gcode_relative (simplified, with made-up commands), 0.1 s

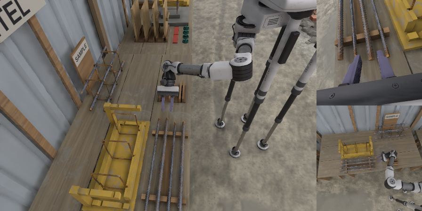R 749 237 69, 25 73 -64, 94 -33 0, 32. Base. Camera 881 903 873, -9 -66 -75, -98 21 -7

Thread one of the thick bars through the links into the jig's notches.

G91 G1 X2.1 Y7.9 Z-2.0
